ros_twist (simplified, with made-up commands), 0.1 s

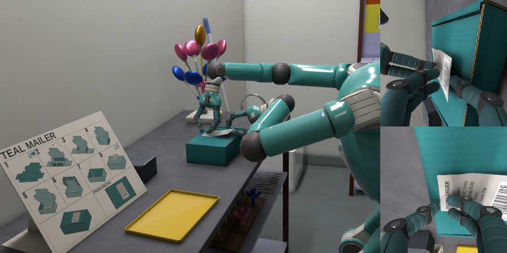R 657 -15 97, 12 32 -94, -99 7 -10, 11, tips 0 -15 145, 12 13 145, -12 14 147. L 552 -20 104, 89 -6 -46, -46 3 -89, 13, tips 0 17 146, 12 -14 146, -12 -13 146. Base. Camera 78 1544 593, 37 -89 -28, -93 -37 -6

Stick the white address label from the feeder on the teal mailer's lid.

right_twist: {linear: {x: 0.000, y: 0.000, z: 0.000}, angular: {x: 0.00, y: 0.00, z: 0.00}}
right_gripper: {position: 0.014}
right_thumb: {thumb_x: 0.000, thumb_y: 0.000, thumb_z: 0.000}
right_index: {index_x: 0.000, index_y: 0.009, index_z: 0.006}
right_middle: {middle_x: 0.000, middle_y: 0.000, middle_z: 0.000}
left_twist: {linear: {x: -0.067, y: 0.002, z: 0.001}, angular: {x: 0.00, y: 0.00, z: 0.00}}
left_gripper: {position: 0.014}
left_thumb: {thumb_x: 0.000, thumb_y: 0.000, thumb_z: 0.000}
left_index: {index_x: 0.000, index_y: 0.000, index_z: 0.000}
left_middle: {middle_x: 0.000, middle_y: 0.000, middle_z: 0.000}
cmd_vel: {linear: {x: 0.000, y: 0.000}, angular: {z: 0.00}}
